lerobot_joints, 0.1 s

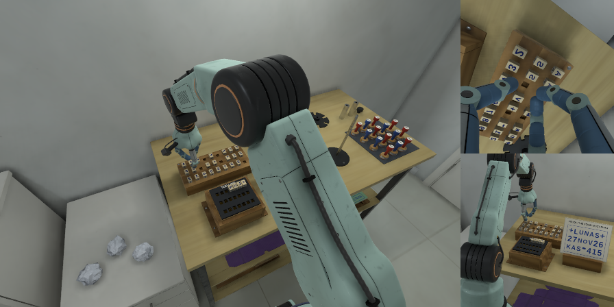R joints -9 37 79 -3 52 10, 584 92 127, 8 0 -100, 100 1 8, 18, tips 0 -36 146, 7 3 146, -7 3 146. Torso joints 275. Base. Camera 46 178 705, 63 -28 -73, -41 -91 0
{"j1.pos": -9.1, "j2.pos": 36.9, "j3.pos": 79.4, "j4.pos": -2.6, "j5.pos": 51.6, "j6.pos": 9.8, "grip.pos": 13, "thumb_x.pos": 0.0, "thumb_y.pos": -35.6, "thumb_z.pos": 146.2, "index_x.pos": 6.9, "index_y.pos": 3.1, "index_z.pos": 145.9, "middle_x.pos": -6.8, "middle_y.pos": 3.1, "middle_z.pos": 145.7, "t1.pos": 275.0, "forward.pos": 0.0, "left.pos": 0.0, "turn_left.pos": 0.0}

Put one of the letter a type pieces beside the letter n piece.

{"j1.pos": -10.4, "j2.pos": 43.3, "j3.pos": 69.0, "j4.pos": -2.6, "j5.pos": 54.9, "j6.pos": 11.0, "grip.pos": 11, "thumb_x.pos": 0.0, "thumb_y.pos": -35.8, "thumb_z.pos": 146.3, "index_x.pos": 5.3, "index_y.pos": 2.9, "index_z.pos": 145.1, "middle_x.pos": -5.1, "middle_y.pos": 2.8, "middle_z.pos": 144.9, "t1.pos": 275.0, "forward.pos": -0.1, "left.pos": 0.0, "turn_left.pos": 0.0}
